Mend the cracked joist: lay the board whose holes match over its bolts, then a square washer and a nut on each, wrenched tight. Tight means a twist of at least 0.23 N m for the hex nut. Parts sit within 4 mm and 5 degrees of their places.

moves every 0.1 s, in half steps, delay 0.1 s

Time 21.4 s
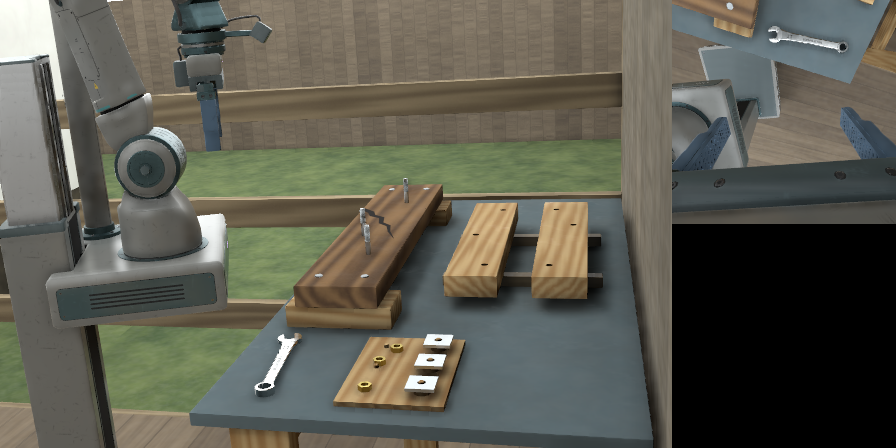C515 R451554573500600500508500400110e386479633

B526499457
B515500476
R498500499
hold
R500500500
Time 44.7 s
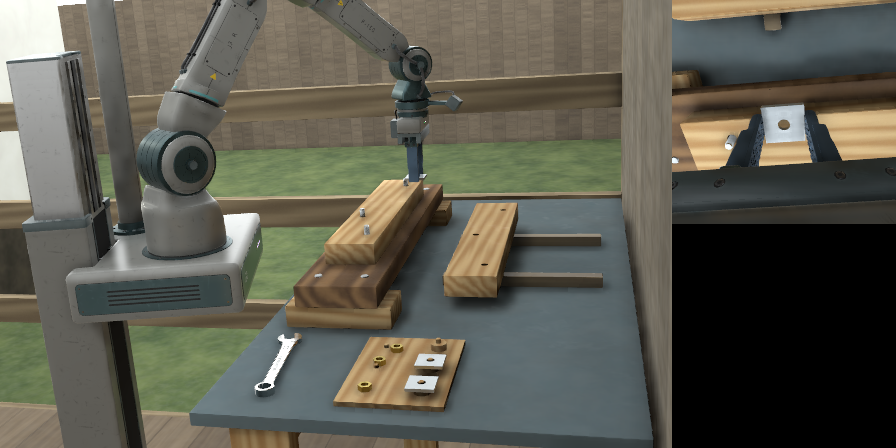C515 R533601700500600500475500403039e466492670

R502502571
R501502546
R502502521
hold
hold
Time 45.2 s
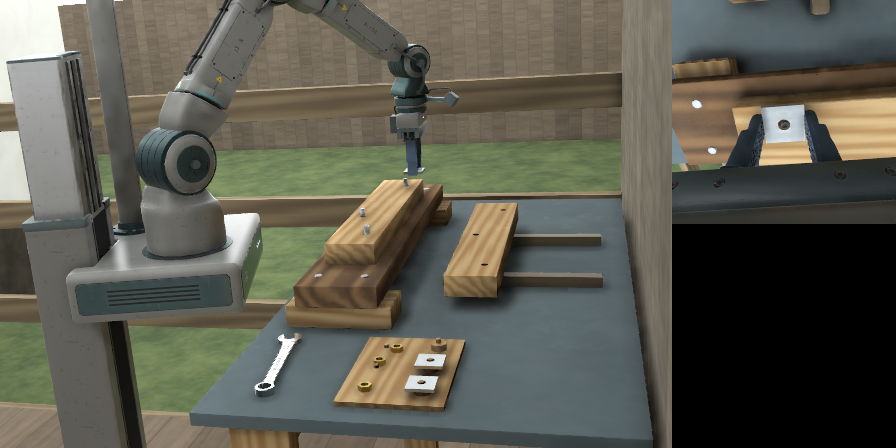C515 R534601714500600500475500403039e468497678

hold
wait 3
R498500501
R493502502
R489504503
R489504501
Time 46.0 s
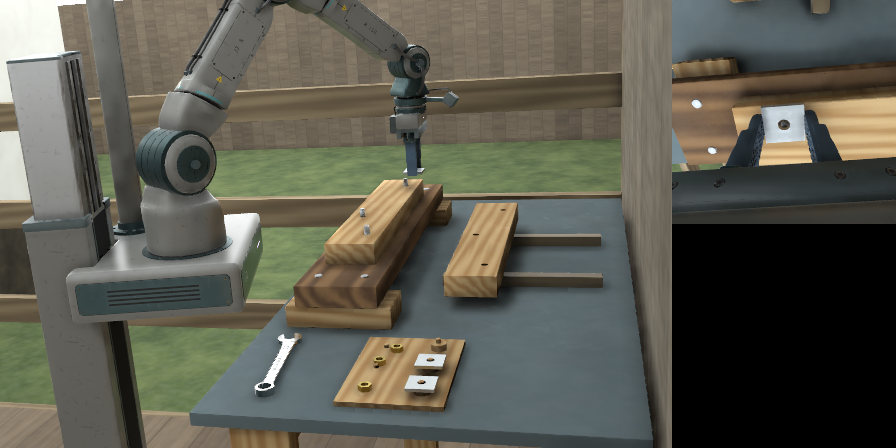C515 R533602714500600500475500403039e468497678

R489502501
R491502504
R489502503
R489504503
R489502503
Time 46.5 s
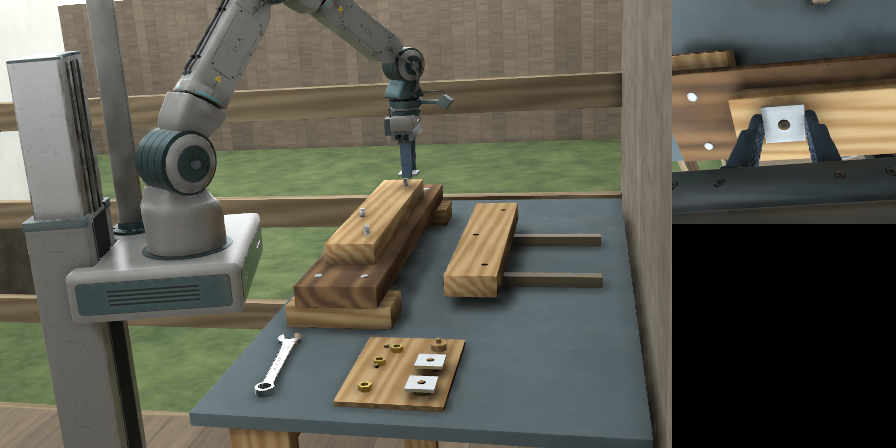C515 R531603715500600500475500403039e467496678

R491504504
R496508501e497502510
R498510499
R500512500
R501512498
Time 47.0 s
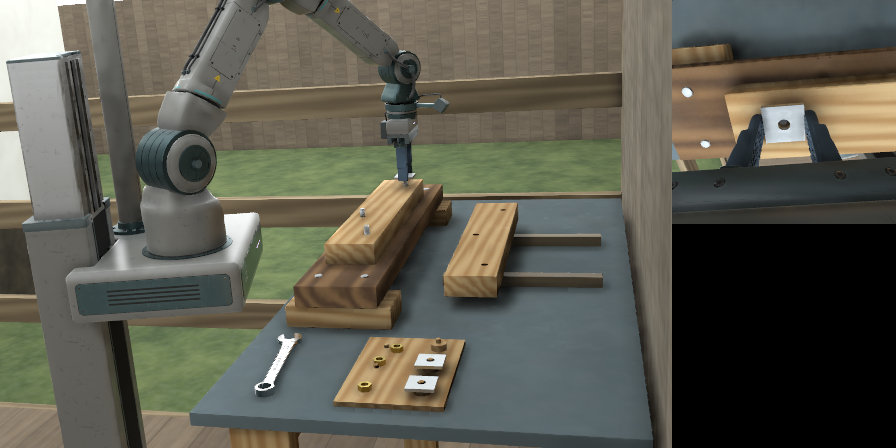C515 R529605715500600500475500403039e466496679

R501512498
R500510500
R500510500
R500512500
R500512500
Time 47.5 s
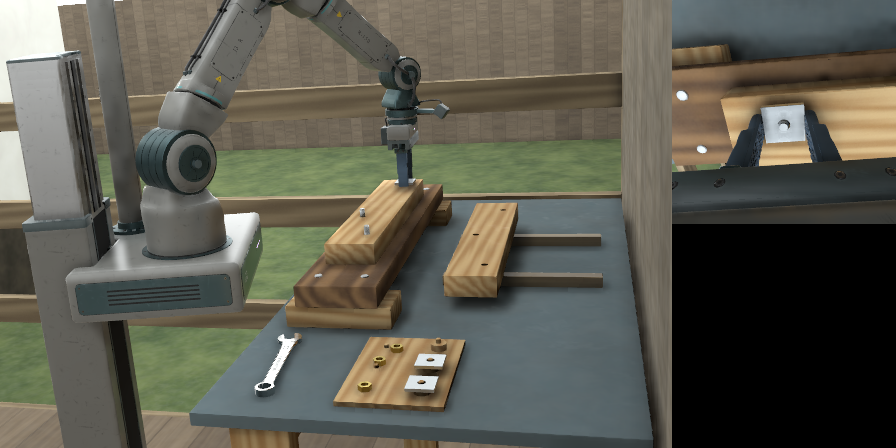C515 R529608715500600500475500403039e467497680

R500510500
R500512500
hold
R500500500
hold
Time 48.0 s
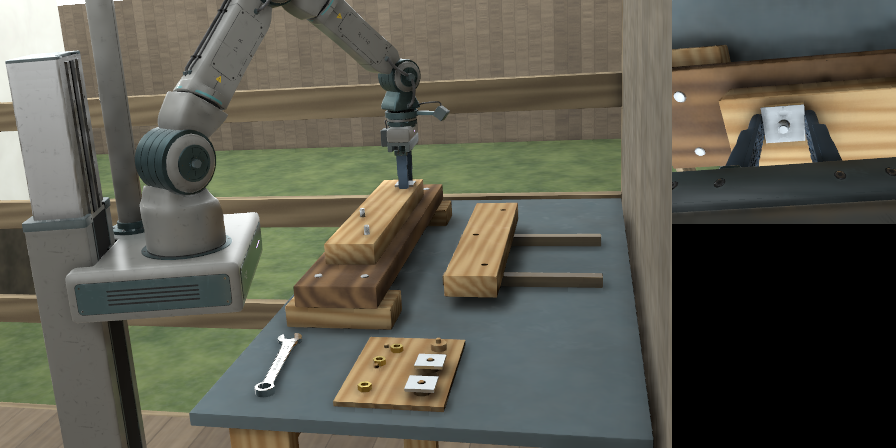C515 R529608715501600500475500403039e467498681

hold
hold
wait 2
R500500500500500500515
hold
hold
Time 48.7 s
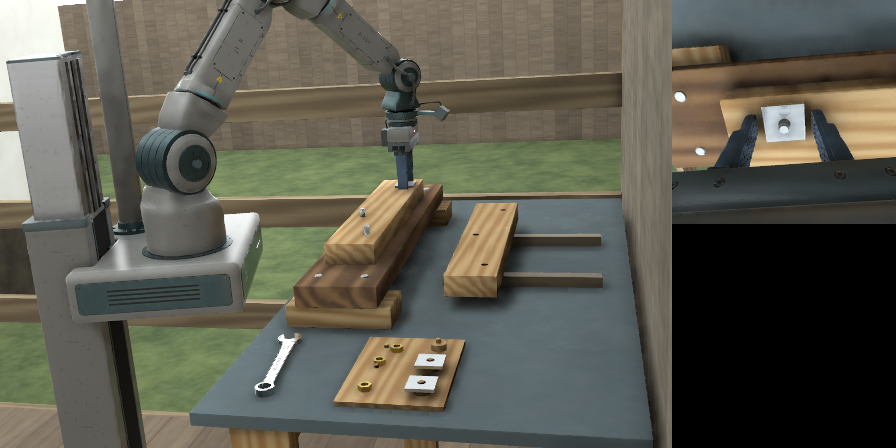C515 R529608715500600500475500403054e467497680

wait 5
R500486500
R499472496
R499460483
R498462464
R500474435
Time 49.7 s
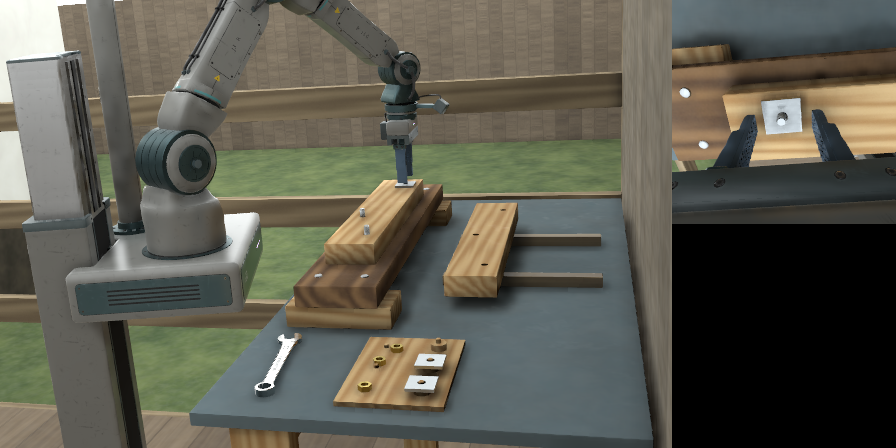C515 R529604714500600500475500403054e465495678

R497488408
R497498389
R495502378
R495506374
R495506374
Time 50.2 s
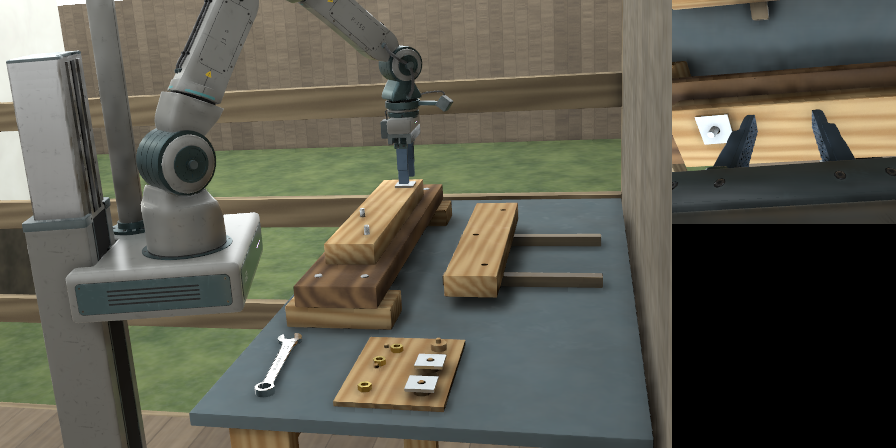C515 R528600690500600500475500403054e462488666

R495504374
R495504374
R497506374
R497510374
R497512374
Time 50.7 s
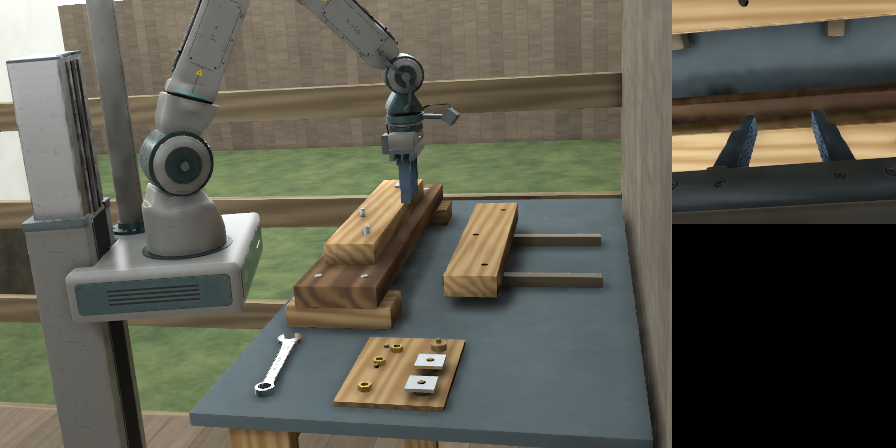C515 R527602656500600500475500403054e461485653

R495516374
R494520376
R496524376
R498524377
R496524376
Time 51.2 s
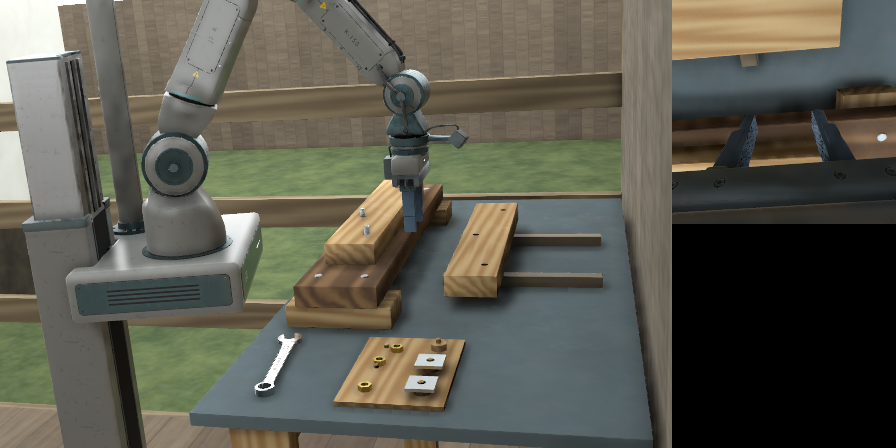C515 R526607622500600500475500403054e466486641

R496526376
R496526376
R496524376e533530443
R496524376e532532440
R496526376e529536434
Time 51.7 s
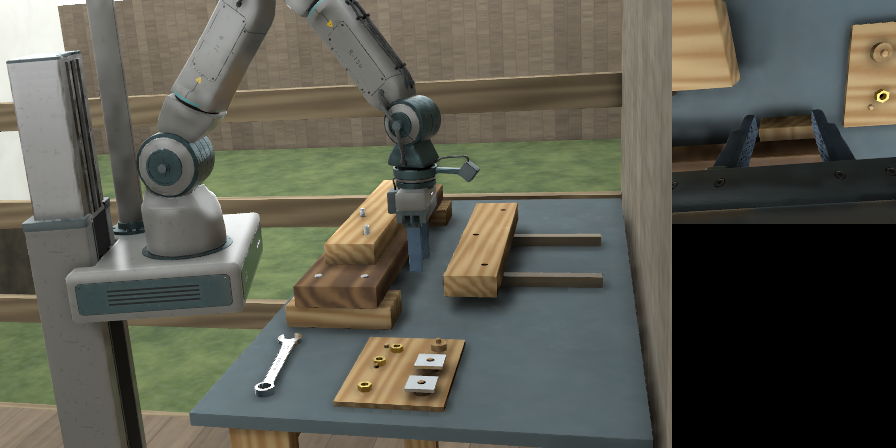C515 R525613589500600500475500403054e474493626

R496526376e525540428
R496524376e521544427
R497524379e517546428
R496522391e513546433
R495520407e510540443
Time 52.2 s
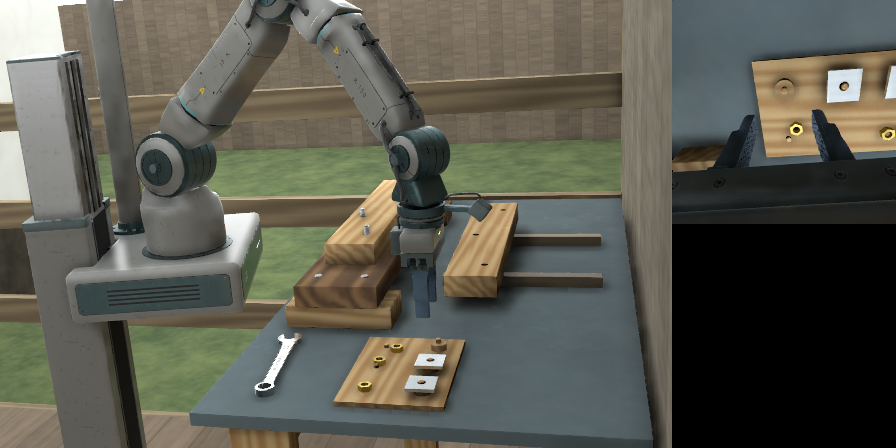C515 R524620556499600500475500403054e481504607

R496512432e506530458
R500508456e503520474
R501504482e501510488
Re501502498
R500500500
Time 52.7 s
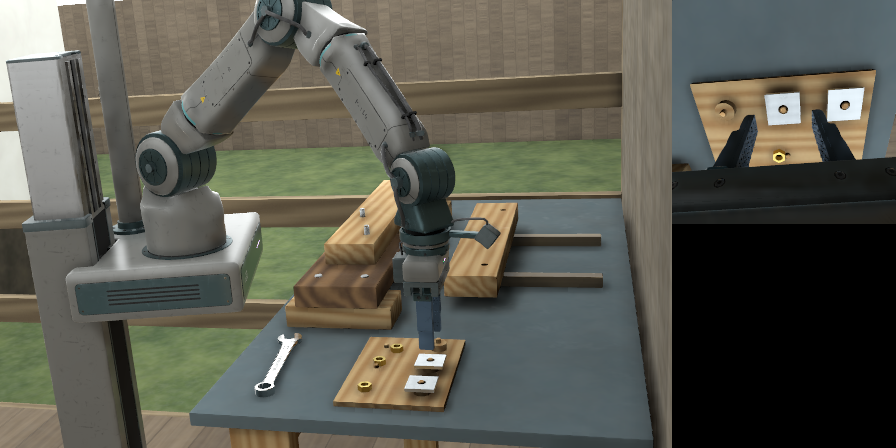C515 R523623540499600500475500403054e483511597

hold
hold
hold
R499508502
R497520503
R497532503501502498500
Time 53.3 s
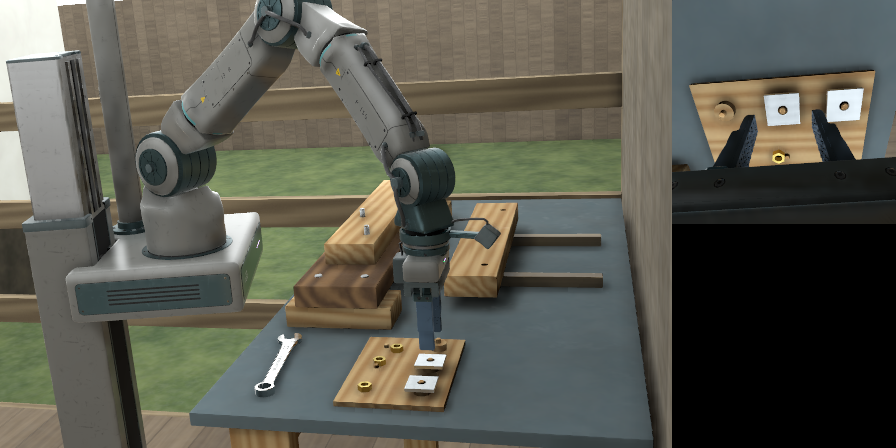C515 R523624540500600499475499403054e483511597

R498538501
R499534502
R500526500
hold
hold
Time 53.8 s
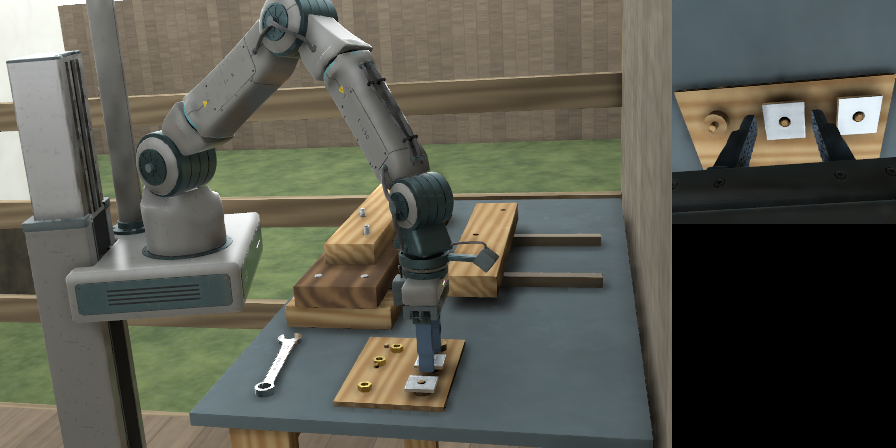C515 R523632541500600500474500403054e485515594

hold
R500500500500500500460
R500500500500500500460
R500500500500500500460
hold
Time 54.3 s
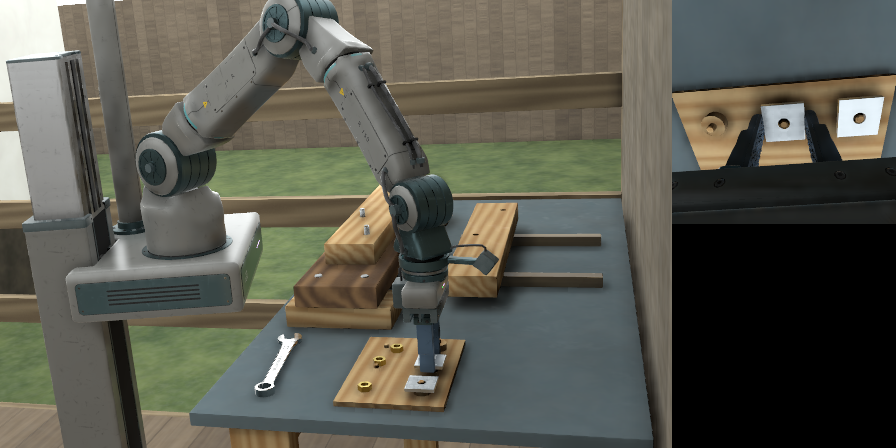C515 R522633540500600500474500403039e485515594

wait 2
R500486500
R499472502
R498462516
R495460538
R493460567
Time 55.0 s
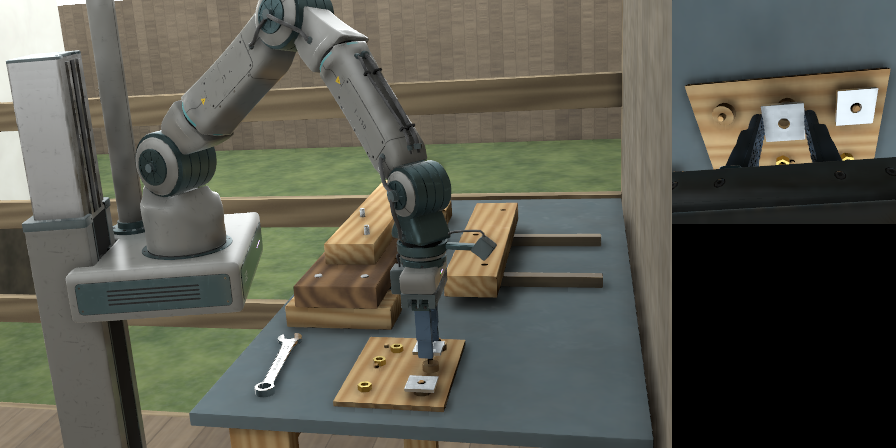C515 R522627542500600500474500403039e483512596

R491460591
R488460607501500502500
R488458613
R488456615
R485456616
